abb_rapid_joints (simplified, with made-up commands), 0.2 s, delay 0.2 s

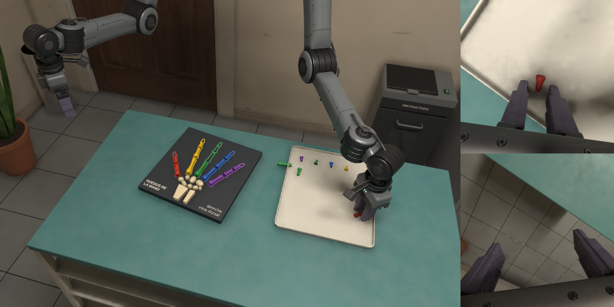R joints 29 3 0 79 9 -108 22, 583 -277 187, 0 1 -100, 52 85 0, 94. L joints 17 13 44 65 30 -85 63, 371 613 18, 0 0 -100, -67 -75 0, 27. Torso joints 574. Base. Camera 1099 608 892, -60 -36 -72, -51 86 0
T_ROB_R: MoveAbsJ [28.9,2.7,-0.2,78.8,9.0,-107.9,21.7], v10, fine, tool0;
T_ROB_R: g_MoveTo 94.0;
T_ROB_L: MoveAbsJ [16.5,12.5,44.2,64.6,30.0,-84.6,62.8], v10, fine, tool0;
T_ROB_L: g_MoveTo 26.8;
Set_torso [573.9];
Set_base [0.0,0.0,0.0];

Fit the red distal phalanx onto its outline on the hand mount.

T_ROB_L: MoveAbsJ [16.5,12.5,44.3,64.6,30.0,-84.4,62.8], v10, fine, tool0;
T_ROB_L: g_MoveTo 0.0;
